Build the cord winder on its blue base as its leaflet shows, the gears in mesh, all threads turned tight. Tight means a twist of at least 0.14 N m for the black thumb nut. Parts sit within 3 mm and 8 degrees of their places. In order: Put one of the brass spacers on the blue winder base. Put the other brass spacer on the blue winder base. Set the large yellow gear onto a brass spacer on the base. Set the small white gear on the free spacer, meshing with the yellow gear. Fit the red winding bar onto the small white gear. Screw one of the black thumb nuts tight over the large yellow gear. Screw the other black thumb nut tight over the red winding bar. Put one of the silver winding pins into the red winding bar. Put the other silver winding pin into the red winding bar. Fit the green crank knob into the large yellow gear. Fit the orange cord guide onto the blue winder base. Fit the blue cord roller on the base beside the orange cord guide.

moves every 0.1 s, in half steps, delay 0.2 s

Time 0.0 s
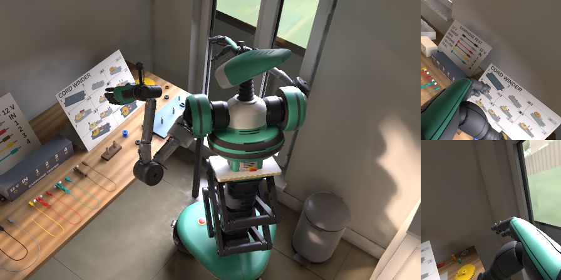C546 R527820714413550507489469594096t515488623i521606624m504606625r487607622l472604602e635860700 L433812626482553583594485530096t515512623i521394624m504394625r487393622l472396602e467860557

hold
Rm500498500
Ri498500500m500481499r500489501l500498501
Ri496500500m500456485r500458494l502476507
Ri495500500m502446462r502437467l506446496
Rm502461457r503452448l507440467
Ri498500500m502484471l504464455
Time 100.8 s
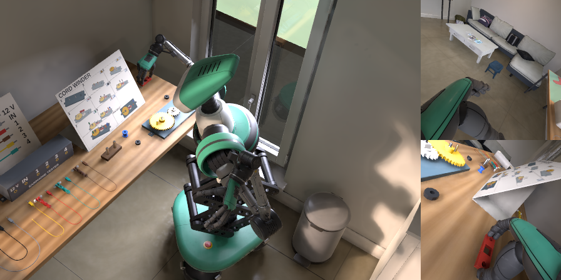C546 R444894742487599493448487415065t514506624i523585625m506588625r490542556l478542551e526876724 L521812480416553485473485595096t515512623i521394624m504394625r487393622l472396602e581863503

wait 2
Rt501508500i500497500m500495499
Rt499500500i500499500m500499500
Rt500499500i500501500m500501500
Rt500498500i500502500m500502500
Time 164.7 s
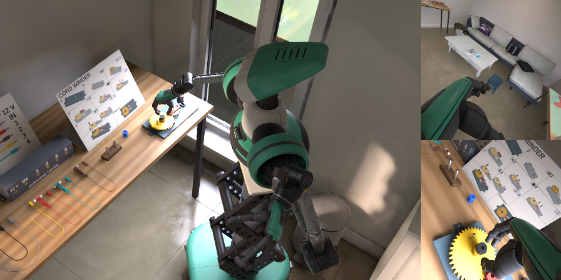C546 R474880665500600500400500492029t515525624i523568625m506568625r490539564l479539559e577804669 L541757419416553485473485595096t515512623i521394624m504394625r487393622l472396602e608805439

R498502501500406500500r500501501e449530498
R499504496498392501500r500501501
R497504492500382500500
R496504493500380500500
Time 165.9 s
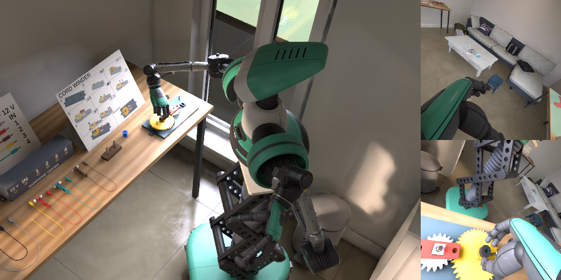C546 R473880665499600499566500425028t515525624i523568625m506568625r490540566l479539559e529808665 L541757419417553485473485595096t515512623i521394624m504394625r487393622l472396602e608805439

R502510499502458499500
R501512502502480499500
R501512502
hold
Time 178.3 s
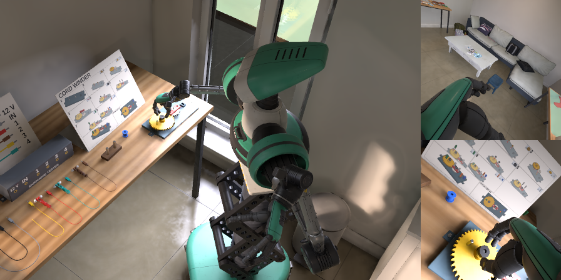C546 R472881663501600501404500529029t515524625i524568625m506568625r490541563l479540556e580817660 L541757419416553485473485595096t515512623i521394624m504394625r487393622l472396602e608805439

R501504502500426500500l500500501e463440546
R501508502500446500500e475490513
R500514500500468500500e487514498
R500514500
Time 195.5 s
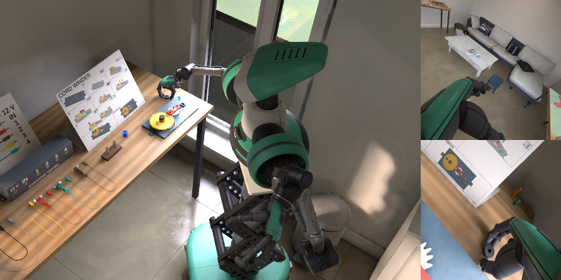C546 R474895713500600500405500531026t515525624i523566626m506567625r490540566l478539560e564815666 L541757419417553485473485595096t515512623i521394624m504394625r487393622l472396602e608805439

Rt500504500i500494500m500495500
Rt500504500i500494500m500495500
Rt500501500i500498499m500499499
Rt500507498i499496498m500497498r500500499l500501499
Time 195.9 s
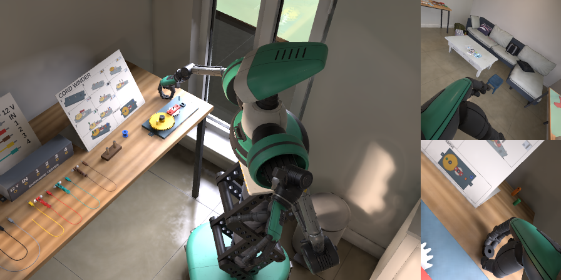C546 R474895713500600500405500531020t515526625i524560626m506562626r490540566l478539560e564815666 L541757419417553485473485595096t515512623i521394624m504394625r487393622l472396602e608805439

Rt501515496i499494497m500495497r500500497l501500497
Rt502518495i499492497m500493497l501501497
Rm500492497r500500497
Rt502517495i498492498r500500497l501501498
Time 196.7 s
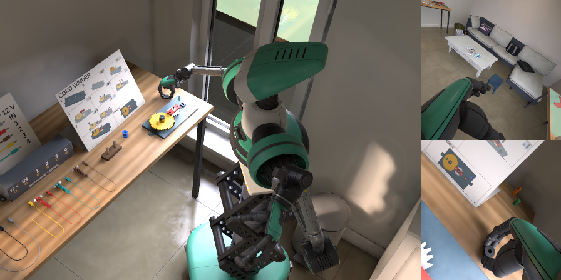C546 R474895713500600500405500531017t515529624i523559626m507562625r490540560l479540555e564815666 L541757419417553485473485595096t515512623i521394624m504394625r487393622l472396602e608805439

hold
hold
R500490500t503517495r500501498l500501498
R500480500
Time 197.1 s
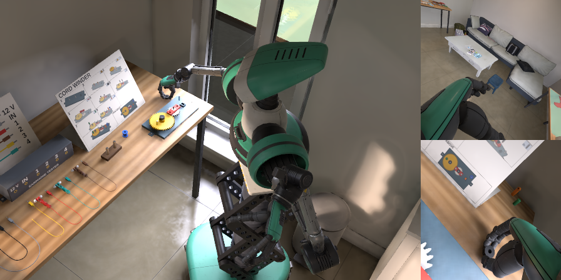C546 R474895713500600500405500531017t515529624i524559626m506562625r490541558l478541553e564815666 L541757419417553485473485595096t515512623i521394624m504394625r487393622l472396602e608805439

R500472500
R500464500500498500500r500502499
R501444497500494500500
R503428495500486500500
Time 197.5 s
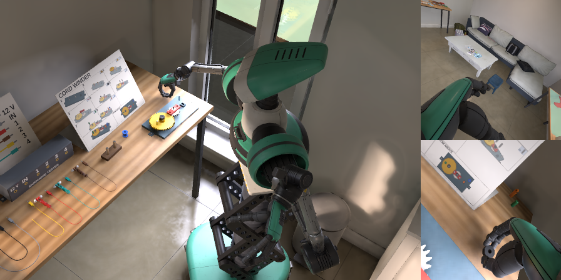C546 R474891713500600500405500531017t515529624i524559626m506561625r490542556l478542551e566813667 L541757419417553485473485595096t515512623i521394624m504394625r487393622l472396602e608805439

R506426487502468499500
R509434478504452501500
R512454473504444501500
R511476471502440499500
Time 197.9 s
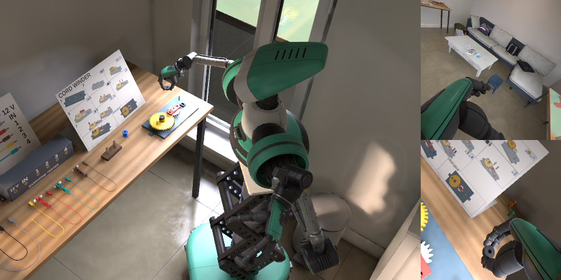C546 R475875710499600502400499506017t516529624i524559626m506561625r490543556l478542551e571808669 L541757419417553485473485595096t515512623i521394624m504394625r487393622l472396602e608805439

R511488471501440497500
R509492472501438497500
R511494471501440497500e480492509
R511494469501440497500e476490510
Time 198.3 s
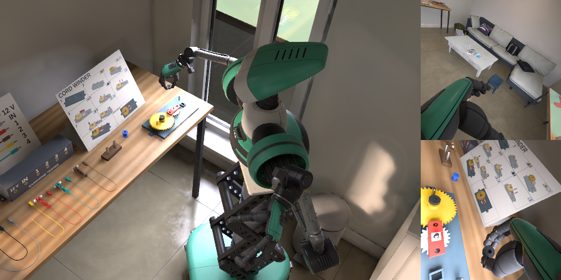C546 R478873704499600503406500465017t516529624i524559626m506561625r490543556l478542551e570808669 L541757419417553485473485595096t515512623i521394624m504394625r487393622l472396602e608805439

R511496469501440497500e474486511
R509494470501440497500
R509494472501440496500
R511494469500440494500
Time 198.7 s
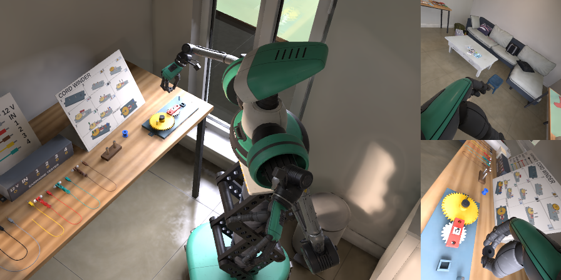C546 R480871699498600504425501434017t516529624i524559626m506561625r490543556l478542551e565806671 L541757419416553485473485595096t515512623i521394624m504394625r487393622l472396602e608805439

R509494470498440494500
R511494469499440496500
R511494471499440496500
R511494469496440495500
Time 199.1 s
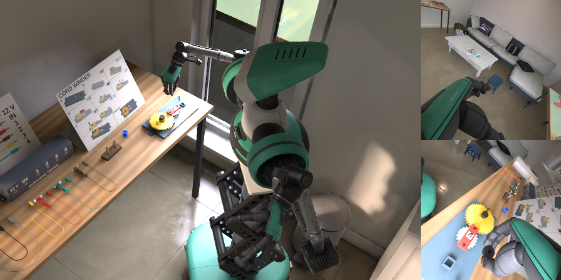C546 R483870692500600504464503407017t516529624i524559626m506561625r490543556l478542551e558803673 L541757419417553485473485595096t515512623i521394624m504394625r487393622l472396602e608805439

R509494470496440493500e457476510
R509498470496440495500e459476510
R509504472496444495500
R508510474494450496500
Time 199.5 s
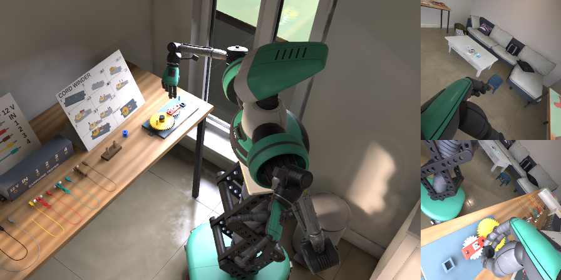C546 R485869687502600502500502400017t516529624i524559626m506561625r490543556l478542551e551799674 L541757419417553485473485595096t515512623i521394624m504394625r487393622l472396602e608805439

R504524482497464497500
R503536489497480499500
R502536493497492499500
R501528496
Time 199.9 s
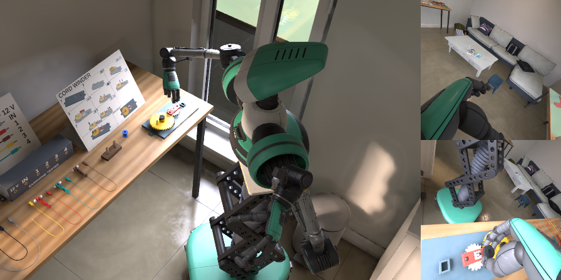C546 R486873684504600500526499403017t516529624i524559626m506561625r490543556l478542551e545800673 L541757419417553485473485595096t515512623i521394624m504394625r487393622l472396602e608805439

R499516498
hold
hold
hold
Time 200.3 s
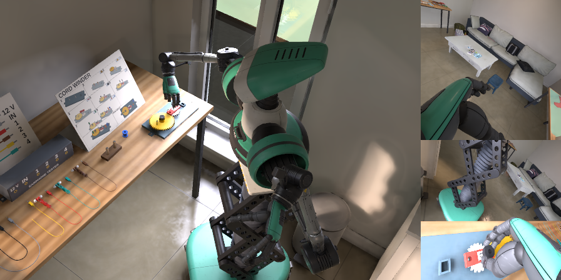C546 R487877683505600500527498404017t516529624i524559626m506561625r490543556l478542551e543802672 L541757419417553485473485595096t515512623i521394624m504394625r487393622l472396602e608805439

R500504500501500502500
R500508500
R499512498499500503500
R499514498499500503500
R499516498
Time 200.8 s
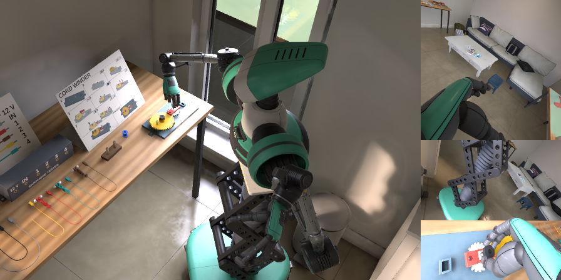C546 R486879683503600500527499404017t516529624i524559626m506561625r490543556l478542551e543803672 L541757419417553485473485595096t515512623i521394624m504394625r487393622l472396602e608805439

R499514498501500502500
R499512498
R500512500
hold
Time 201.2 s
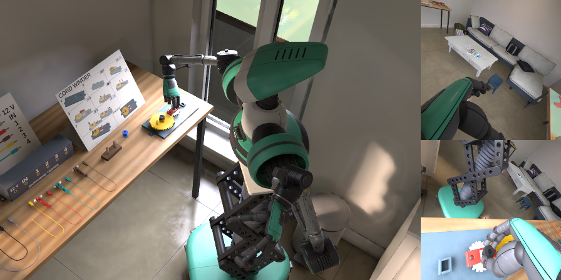C546 R486882683502600499527499404017t515529624i524559626m506561625r490543556l478542551e543805671 L541757419417553485473485595096t515512623i521394624m504394625r487393622l472396602e608805439

hold
hold
hold
R500500500500512500500
R500498500500530500500
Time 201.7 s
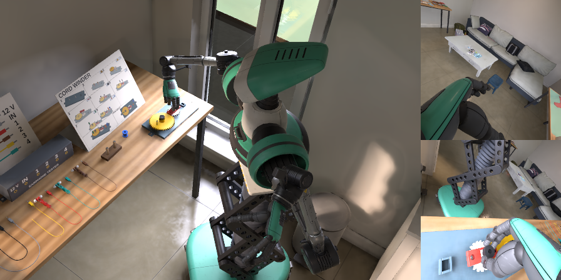C546 R486882683502600499527499404017t515529624i524559626m506561625r490543556l478542551e542805670 L541757418417553485473485595096t515512623i521394624m504394625r487393622l472396602e608805439

R502498499498552501500
R502500499498570501500
R502500499500578500500e577500504
R500498500500580500500
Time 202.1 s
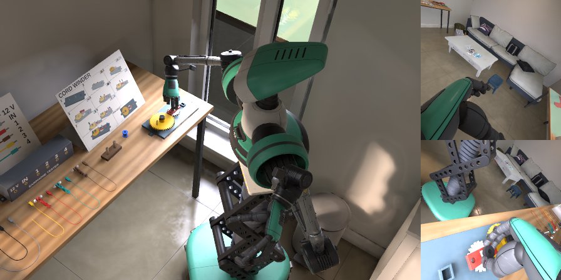C546 R486883682501600498489498401017t515529624i524559626m506562625r490543556l478542551e550805672 L541757419417553485473485595096t515512623i521394624m504394625r487393622l472396602e608805439

R500498500501580502500
R501498502501582502500
R501498502501584502500e584506480
R501498502499584503500t504516496i498491497m500491496
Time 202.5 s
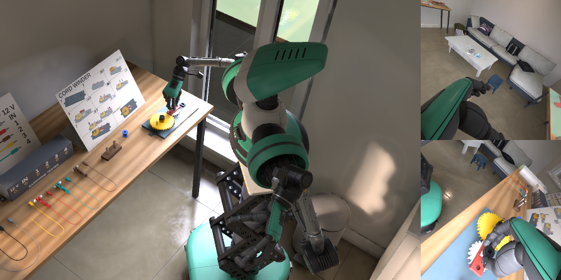C546 R486883681500600498444499417017t515529624i524559626m506562626r490543556l478542551e567807670 L541757419417553485473485595096t515512623i521394624m504394625r487393622l472396602e608805439

R501498502499570503500
R501496502501550502500
R498498501501526502500
R500498500i497489496m499489495
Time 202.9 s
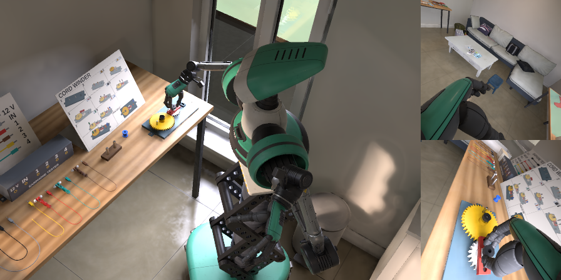C546 R485883681499600498412498452017t516530624i525560626m507563626r490543556l478542551e579807667 L541757419417553485473485595096t515512623i521394624m504394625r487393622l472396602e608805439

hold
hold
hold
R500498500500514500500
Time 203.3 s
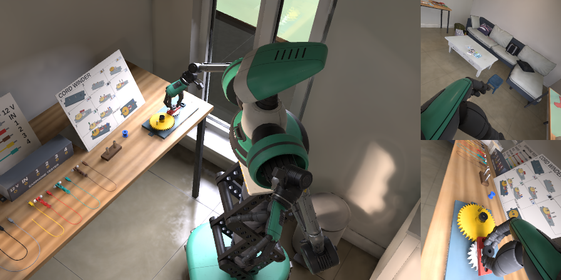C546 R485883681498600498410497456017t516530624i524560626m506562626r490543556l478542551e580807667 L541757419417553485473485595096t515512623i521394624m504394625r487393622l472396602e608805439

R497500499500530500500e518510485
R497500499500552500500e532526468
R497500499500568500500e537532460
R497500499500576500500
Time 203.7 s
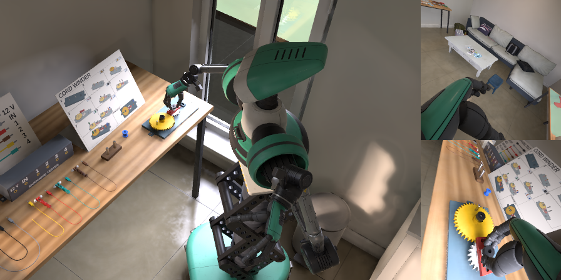C546 R485884680498600498402498481017t516529624i523560626m506562625r490543556l478542551e584809664 L541757419416553485473485595096t515512623i521394624m504394625r487393622l472396602e608805439

R497500499499578503500
R498500501499580503500
R498500501499580503500
R498500501500582500500
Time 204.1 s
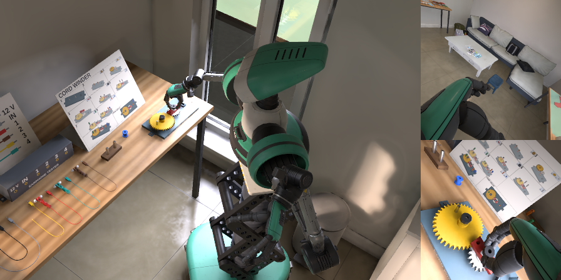C546 R484884681497600499406498534017t516529624i523559626m506561625r490543556l478542551e589818654 L541757419417553485473485595096t515512623i521394624m504394625r487393622l472396602e608805439

R498500501500582500500t502516495i499490497m500492497
R498500501500570500500
R498500501500550500500
R498500501499528498500
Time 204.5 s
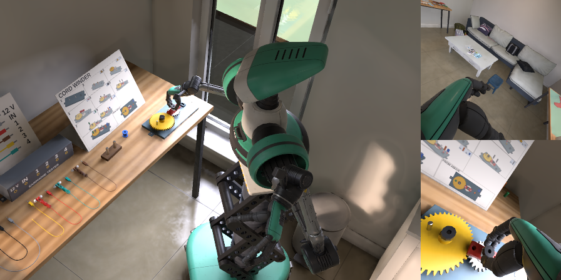C546 R483883681496600501432497573017t516529624i524559626m507562625r490543556l478542551e584834637 L541757418417553485473485595096t515512623i521394624m504394625r487393622l472396602e608805439

hold
hold
hold
R500500500500512500500
